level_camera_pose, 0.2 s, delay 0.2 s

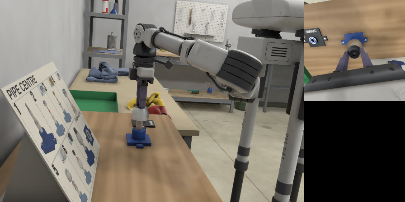R -16 246 1033, 0 100 0, 24 0 -97, 36. Base. Camera 386, 2 23 97, 100 -8 0
R496562508500600500524500403036 B500500500

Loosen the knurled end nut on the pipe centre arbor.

R496562508501600500443500418036
